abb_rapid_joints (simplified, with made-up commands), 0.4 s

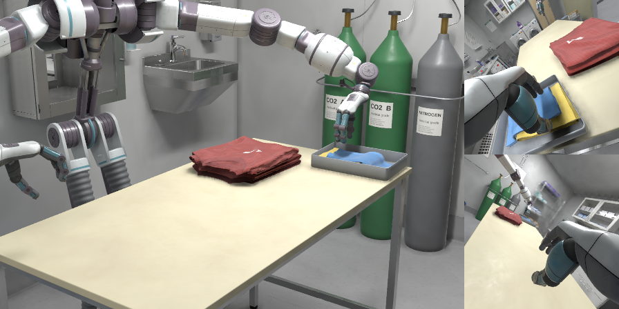R joints 44 77 -42 67 153 -79 -103, 576 -609 183, 18 46 -87, 30 81 50, 60, tips 21 18 153, 30 98 155, 6 98 155. L joints 98 49 -123 36 -18 77 67, 742 579 101, 1 -9 -100, -17 98 -9, 73, tips 21 -12 153, 30 -105 155, 6 -105 155. Torso joints 531. Base. Camera 2035 -1505 764, -64 71 -29, 74 67 0
T_ROB_R: MoveAbsJ [44.5,77.1,-42.4,67.1,153.1,-78.6,-102.6], v10, fine, tool0;
T_ROB_R: g_MoveTo 59.9;
T_ROB_R: Set_thumb [21.0,17.7,153.3];
T_ROB_R: Set_index [30.1,97.8,154.5];
T_ROB_R: Set_middle [5.7,98.1,154.6];
T_ROB_L: MoveAbsJ [98.2,49.2,-122.7,35.8,-17.5,77.3,66.6], v10, fine, tool0;
T_ROB_L: g_MoveTo 72.7;
T_ROB_L: Set_thumb [21.2,-11.7,153.3];
T_ROB_L: Set_index [29.7,-104.7,154.7];
T_ROB_L: Set_middle [5.7,-104.9,154.8];
Set_torso [530.6];
Set_base [0.0,0.0,0.0];

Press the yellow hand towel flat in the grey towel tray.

T_ROB_R: g_MoveTo 60.0;
T_ROB_R: Set_thumb [21.2,18.1,153.3];
T_ROB_R: Set_index [30.0,98.0,154.5];
T_ROB_R: Set_middle [5.8,97.5,154.5];
T_ROB_L: MoveAbsJ [98.5,51.3,-122.0,39.4,-17.0,76.2,66.3], v40, fine, tool0;
T_ROB_L: g_MoveTo 105.8;
T_ROB_L: Set_thumb [21.2,6.3,153.4];
T_ROB_L: Set_index [29.7,-121.8,154.8];
T_ROB_L: Set_middle [5.6,-122.2,154.9];
Set_base [0.0,0.1,0.0];
